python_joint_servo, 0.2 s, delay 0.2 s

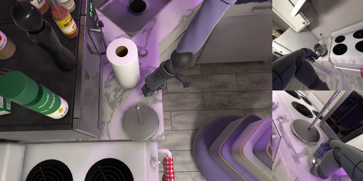R joints 100 105 -147 102 -165 21 -100, 257 -599 22, -1 -1 -100, 91 -41 -1, 24, tips 17 19 105, 26 58 106, 7 58 106. L joints 123 4 -82 85 84 -97 80, 436 -49 511, 0 0 -100, -100 0 0, 83, tips 17 11 104, 26 -92 107, 7 -92 107. Torso joints 519. Camera 458 -449 800, -18 -25 -95, -69 72 -5
right.servo_j([1.746, 1.838, -2.562, 1.781, -2.872, 0.362, -1.745])
right.gripper.move(0.024)
right.move_thumb(0.017, 0.019, 0.105)
right.move_index(0.026, 0.058, 0.106)
right.move_middle(0.007, 0.058, 0.106)
left.servo_j([2.141, 0.066, -1.429, 1.475, 1.463, -1.696, 1.397])
left.gripper.move(0.083)
left.move_thumb(0.017, 0.011, 0.104)
left.move_index(0.026, -0.092, 0.107)
left.move_middle(0.007, -0.092, 0.107)
torso.move(0.519)

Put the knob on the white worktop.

right.servo_j([1.748, 1.837, -2.565, 1.779, -2.873, 0.361, -1.744])
right.gripper.move(0.036)
right.move_thumb(0.017, 0.012, 0.106)
right.move_index(0.026, 0.067, 0.106)
right.move_middle(0.007, 0.067, 0.106)
